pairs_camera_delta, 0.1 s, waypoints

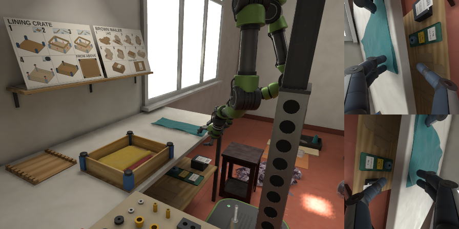R 266 110 1498, -77 55 31, -61 -78 -14, 64, tips 0 -41 146, 12 40 147, -12 40 147. L 192 147 1379, -47 41 78, 36 90 -25, 64, tips 0 41 146, 12 -40 146, -12 -40 147. Base. Camera 553, 2 -95 -31

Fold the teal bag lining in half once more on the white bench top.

R: position x=+9 y=+14 z=-1 rotation rx=+0.0 ry=+0.1 rz=+0.0 grip=+1 thumb thumb_x=+0 thumb_y=+0 thumb_z=+0 index index_x=+0 index_y=+0 index_z=+0 middle middle_x=+0 middle_y=+1 middle_z=+0 | L: position x=+8 y=+14 z=-2 rotation rx=-0.3 ry=+0.7 rz=-0.1 grip=+1 thumb thumb_x=+0 thumb_y=+0 thumb_z=+0 index index_x=+0 index_y=+0 index_z=+0 middle middle_x=+0 middle_y=+0 middle_z=+0 | base forward=+0 left=+0 turn_left=+0.1
